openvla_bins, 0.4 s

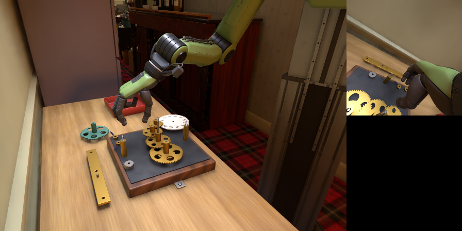R -112 11 669, -6 89 45, -97 6 -24, 43, tips 15 17 124, 24 76 125, 6 76 125, -10 40 66. Base. Camera 430, 1 -90 -44

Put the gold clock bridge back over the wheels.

87 153 84 132 118 118 116 128 128 128 128 128 128 128 128 128 128 128 128 128 128 128
